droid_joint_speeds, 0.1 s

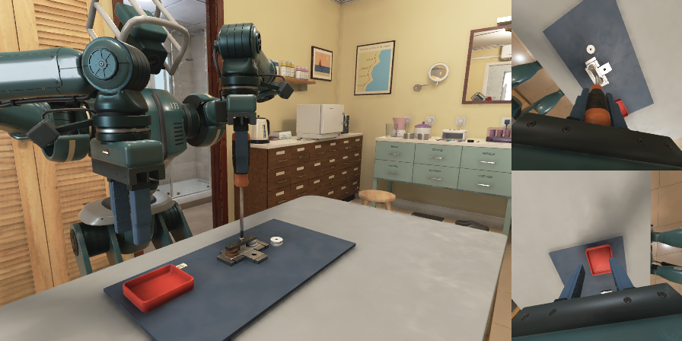R joints 107 46 -100 85 -79 93 -51, 516 -264 123, 0 0 -100, -100 -1 0, 45. L joints 110 -3 -95 55 -71 96 -74, 513 -52 184, 1 0 -100, 74 -67 1, 29. Torso joints 332. Base. Camera 905 -434 279, -67 72 -19, 73 68 0

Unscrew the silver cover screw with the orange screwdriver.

[0.00, 0.00, 0.00, 0.00, 0.00, 0.00, 0.00, 0.59, -0.08, -0.03, 0.13, -0.03, -0.16, 0.10, -2.00, 1.00, 0.000, 0.000, 0.000, 0.00]
